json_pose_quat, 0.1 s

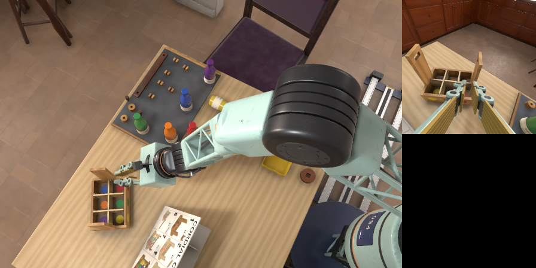R 941 290 157, 59 37 -72, 54 -84 1, 15. Base. Camera 585 357 1276, 17 -28 -94, -86 -51 0
{"arm": {"position": [0.941, 0.290, 0.157], "rotation": [0.100, -0.888, -0.262, -0.363], "gripper": 0.015}, "base": [0.000, 0.000, 0.000]}

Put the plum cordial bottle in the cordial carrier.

{"arm": {"position": [0.934, 0.238, 0.177], "rotation": [0.097, -0.888, -0.249, -0.373]}}
